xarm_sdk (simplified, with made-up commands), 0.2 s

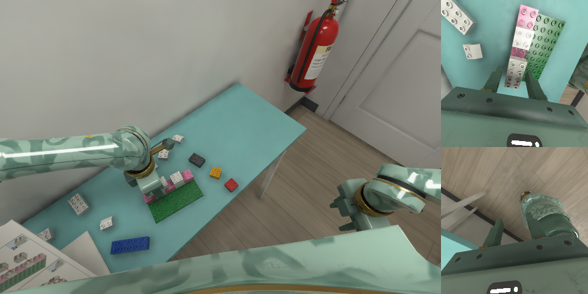R 202 -343 71, 1 1 -100, -100 3 -1, 48. L 365 144 63, 1 0 -100, -92 -40 -1, 48. Base. Head -9 57. Camera 115 -11 621, 53 -8 -84, -15 -99 0
right.set_servo_cartesian([201.9, -343.2, 71.5, -179.6, 0.4, -91.8])
right.set_gripper_position(374)
left.set_servo_cartesian([365.4, 143.5, 63.0, -179.7, -0.3, -66.6])
left.set_gripper_position(374)
base.move(0.0, 0.0, 0.0)
head.move(-8.6, 57.3)

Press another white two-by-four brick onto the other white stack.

right.set_servo_cartesian([201.7, -343.1, 71.5, -179.6, 0.4, -91.8])
left.set_servo_cartesian([364.7, 143.6, 82.7, -179.6, -0.2, -66.6])
